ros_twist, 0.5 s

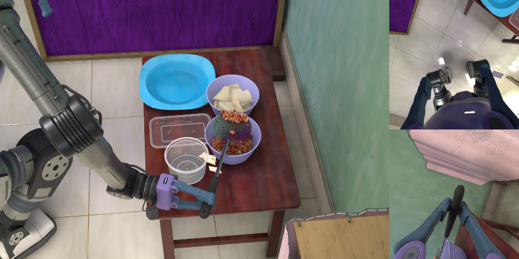R 220 -704 120, 45 -89 -5, -7 2 -100, 13. L 307 -27 314, 0 0 -100, 0 -100 0, 100. Camera -345 -1166 1271, 48 42 -77, 65 -76 -2

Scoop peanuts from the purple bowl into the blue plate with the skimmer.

right_twist: {linear: {x: 0.057, y: 0.097, z: 0.008}, angular: {x: 0.04, y: -0.11, z: 0.19}}
right_gripper: {position: 0.000}
left_twist: {linear: {x: 0.000, y: 0.000, z: 0.000}, angular: {x: 0.00, y: 0.00, z: 0.00}}
left_gripper: {position: 0.100}
